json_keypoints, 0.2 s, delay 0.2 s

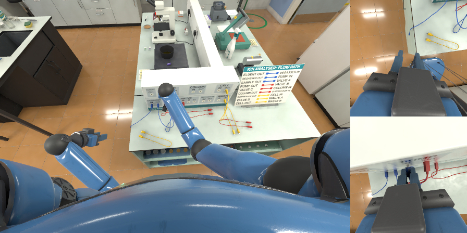R 639 5 1004, 54 0 -84, 0 -100 0, 13. L 381 359 1027, 48 -15 -87, -30 -95 0, 31. Base. Camera 97 -5 1670, 50 -4 -87, -8 -100 0
{"right": {"points": [573.8, 5.4, 1105.2, 638.9, 21.7, 1004.4, 638.9, -11.0, 1004.4]}, "left": {"points": [324.2, 376.8, 1131.3, 373.8, 335.0, 1027.2, 388.9, 383.6, 1027.3]}, "base": [0.0, 0.0, 0.000]}

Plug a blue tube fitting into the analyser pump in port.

{"right": {"points": [586.1, 5.7, 1104.5, 653.9, 15.8, 1005.5, 654.0, -4.7, 1005.5]}, "left": {"points": [324.1, 376.7, 1131.4, 373.7, 334.9, 1027.2, 388.9, 383.5, 1027.4]}, "base": [-0.8, 0.0, 0.000]}
